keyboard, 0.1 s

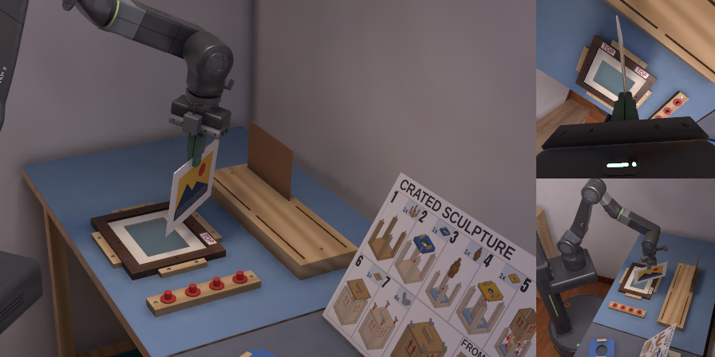R -131 709 1557, -14 99 7, 91 16 -38, 1. Base. Camera 905, 1 43 90, 100 -3 0

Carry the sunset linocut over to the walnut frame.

> a17 f2 s3 q10 j1 x1
